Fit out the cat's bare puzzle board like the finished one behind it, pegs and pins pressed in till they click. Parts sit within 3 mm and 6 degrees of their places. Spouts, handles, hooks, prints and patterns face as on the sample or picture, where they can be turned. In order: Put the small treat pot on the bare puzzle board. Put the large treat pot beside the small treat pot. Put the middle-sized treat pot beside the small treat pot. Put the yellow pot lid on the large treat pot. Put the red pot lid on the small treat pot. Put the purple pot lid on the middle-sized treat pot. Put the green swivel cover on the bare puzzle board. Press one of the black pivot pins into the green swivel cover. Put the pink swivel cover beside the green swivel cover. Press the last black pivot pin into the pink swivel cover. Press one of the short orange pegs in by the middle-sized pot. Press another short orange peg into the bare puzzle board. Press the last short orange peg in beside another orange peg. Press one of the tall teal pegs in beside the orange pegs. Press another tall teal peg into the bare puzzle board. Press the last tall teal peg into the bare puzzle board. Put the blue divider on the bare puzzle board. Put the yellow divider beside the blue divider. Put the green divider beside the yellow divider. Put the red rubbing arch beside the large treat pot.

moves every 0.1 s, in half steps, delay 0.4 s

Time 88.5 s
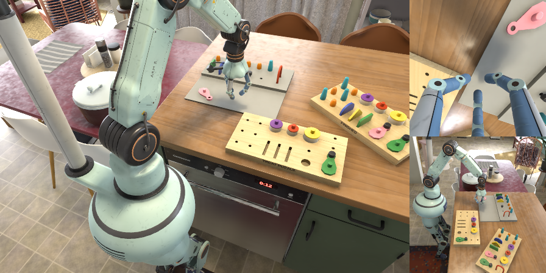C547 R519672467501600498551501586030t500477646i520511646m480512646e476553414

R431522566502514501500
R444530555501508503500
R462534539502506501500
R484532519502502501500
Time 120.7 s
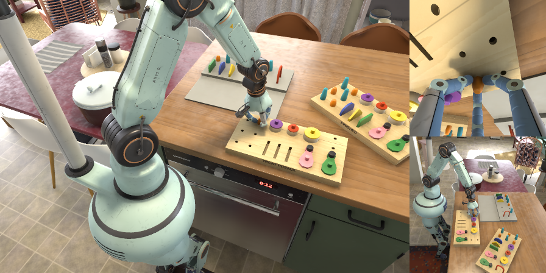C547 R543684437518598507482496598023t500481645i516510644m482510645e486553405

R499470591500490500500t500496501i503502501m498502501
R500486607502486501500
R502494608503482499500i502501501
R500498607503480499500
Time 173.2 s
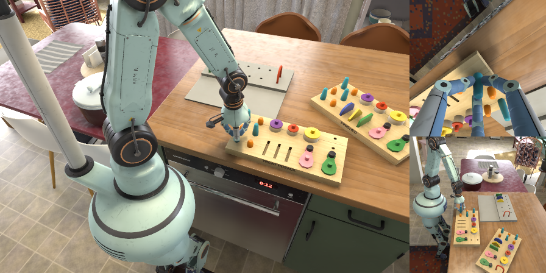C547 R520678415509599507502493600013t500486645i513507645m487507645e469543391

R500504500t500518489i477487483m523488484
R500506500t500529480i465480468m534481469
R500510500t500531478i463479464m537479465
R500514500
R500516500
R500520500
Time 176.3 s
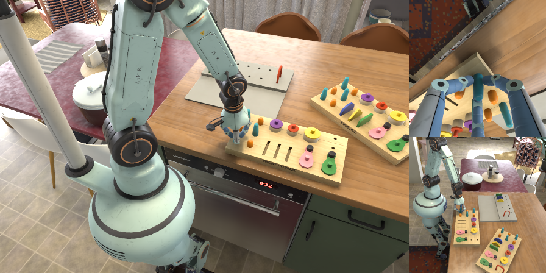C547 R519681415509599507502493600019t500483644i515510645m485509645e472544392

R494458580497488501500m499501500
R495478600499480502500t500499500
R492490606499472502500
R492498606497468501500
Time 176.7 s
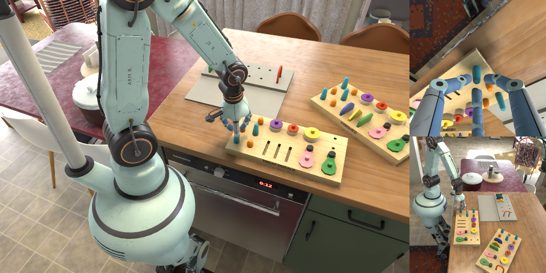C547 R519670417509599507502493600027t500478646i519511646m481511646e462541388

R492502606497464501500
R493504604498464504500
R493504604498464504500
R493504604499464502500
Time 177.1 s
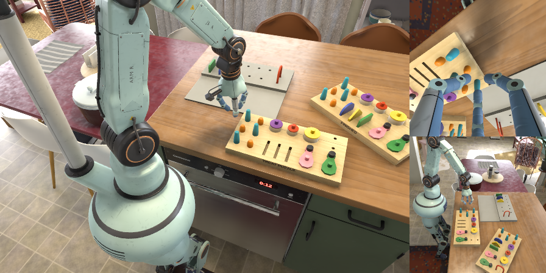C547 R518664436507600506488495599029t500477646i519511647m480512646e463542392

R493504604499464502500
R493504604499464502500
R493504604497464501500
R493502604497464501500
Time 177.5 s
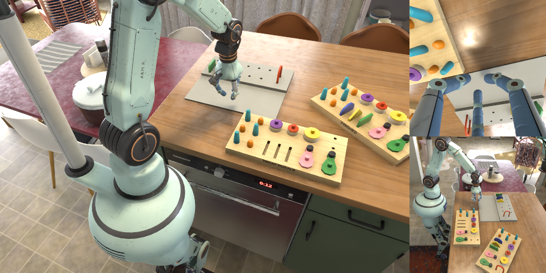C547 R516665459504600504462498593029t500477646i519511647m480512646e468546405

R491502603499464502500
R492504601499466502500
R493504604499466502500
R492508606499466502500
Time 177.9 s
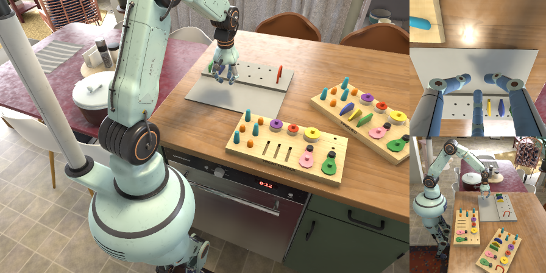C547 R514665482502600503438499579029t500477646i519511647m480512646e473554419

R493512604499468502500
R494520602500476500500
R495530596500484500500
R496546565501492498500
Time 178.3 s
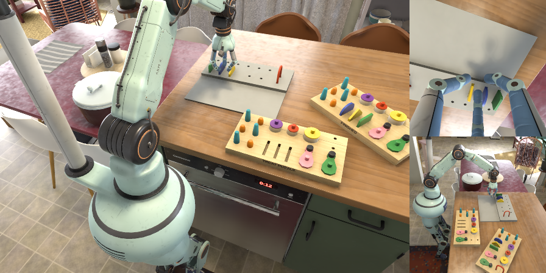C547 R512666505500600501419500559029t500477646i519511647m480512646e475566434

R497556532503496499500
R501548512
R501534503
R502518501
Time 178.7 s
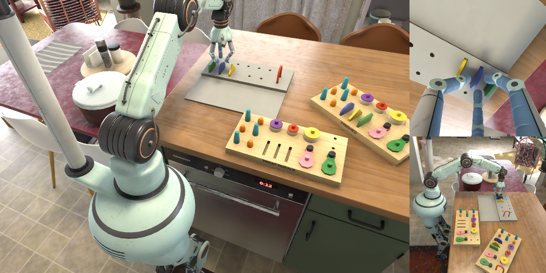C547 R510671527499600499410500543029t500477646i519511647m480512646e477586449

hold
hold
hold
Rt500505500i496498500m504498500
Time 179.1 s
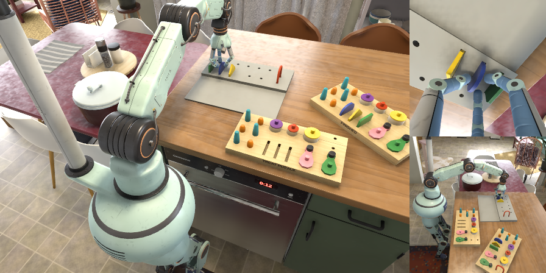C547 R510681531499600500409500541029t500477646i519511647m480512646e478594454

hold
Rt500505500i496498500m504497500
Rt500505500i496497500m504497500
Rt500505500i496497500m504497500
Rt500505500i495497500m504498500
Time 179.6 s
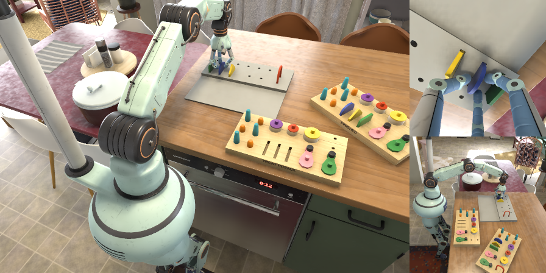C547 R510682531499600500409500541028t500478647i519511647m481511646e478594454

Rt500503500i495497500m504498500
Rt500499500i500500499m505497500
hold
Rt500500499i501500499m505496499
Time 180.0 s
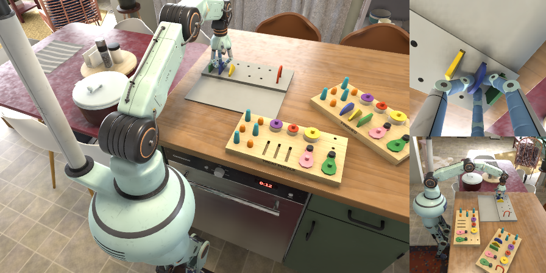C547 R510682531499600500409500541015t500485647i514508647m486508647e478594454

Rm506496499
Rt500502499m502498499
Rt500516493i483490490m517489488
Rt500528482i469482474m531481471
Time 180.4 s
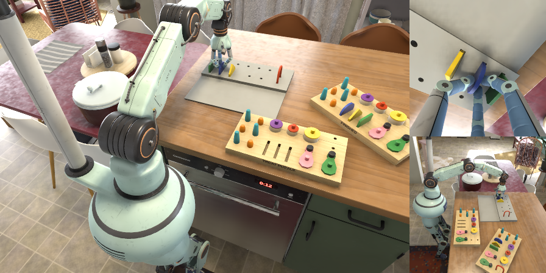C547 R510682531499600500409500541012t500484647i512507646m490507647e478594454

Rt500535474i464479462m537477457
Ri467479465m535477459
R500498500m535477459
R500496500t500532476
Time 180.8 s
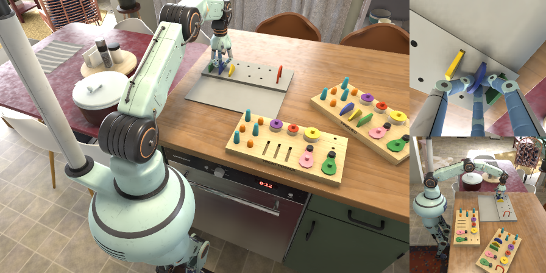C547 R510682531499600500409500541006t500486647i509506645m494505646e478594454

R500488500
R498474499
R501456494
R504440487
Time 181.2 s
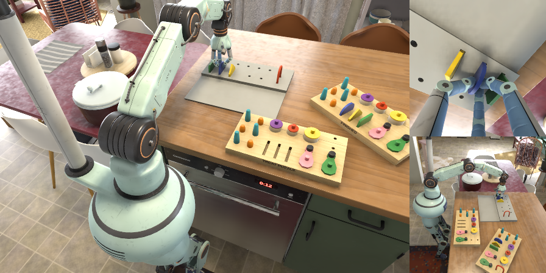C547 R510682531499600500409500541002t500488645i506506643m496506645e478594454

R508434466
R514438440498500499500
R521450419
R522464406499500497500
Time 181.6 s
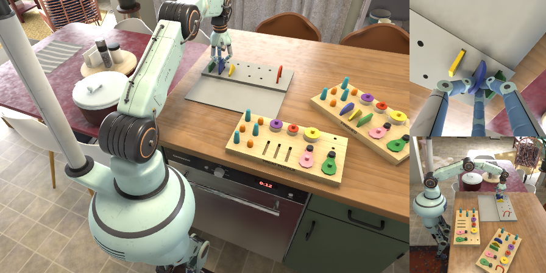C547 R510676531500600500409500541002t500488645i506506643m496506645e478591452

R525480401497500496500
R526490399
R527496397496500498500
R527498397497502496500
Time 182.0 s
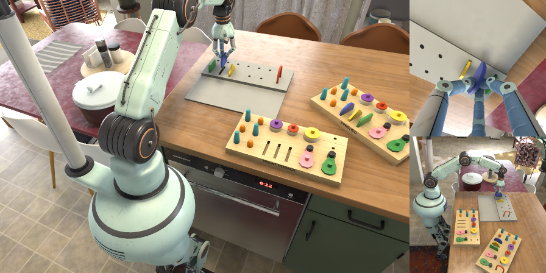C547 R513663519500600500409500541002t500488645i506506643m496506645e477576443

R525498401497502496500
R526496399497500496500
R526496399497500496500
R525496401497500496500
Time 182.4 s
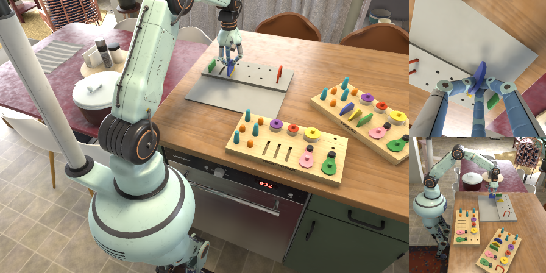C547 R519660497502600499409502541002t500488645i506506643m496506645e476562428

R525498401497500496500
R525498401496500498500
R527496402496500498500
R528496400497502496500
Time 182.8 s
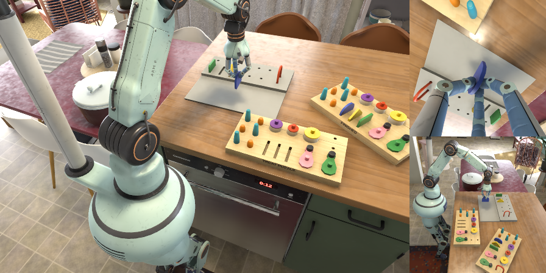C547 R525659475505600498409505542002t500488645i506506643m496506645e475553415

R525498401497502496500
R525498401496500496500
R525500401
R527506402497500496500
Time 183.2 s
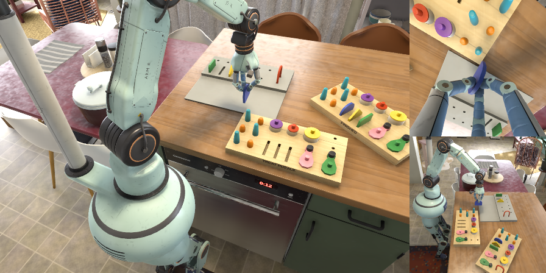C547 R531659453507600497409507542002t500488645i506506643m496506645e473548404

R526520403
R523534409497500496500
R520548429
R513556453
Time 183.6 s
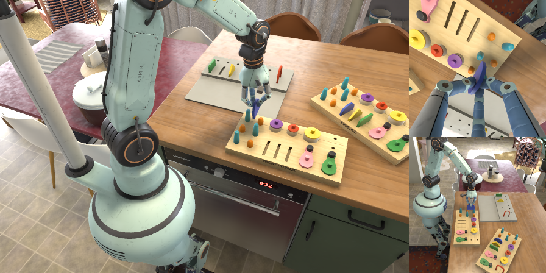C547 R537658431509600496410510542002t500488645i506506643m496506645e471544395

R507554477
R504540491
R501524498
R498510499
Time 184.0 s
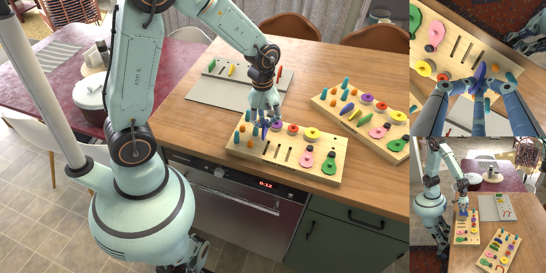C547 R542665411511599495410512542002t500488645i506506643m496506645e474544391

hold
hold
hold
R501502503499504497500
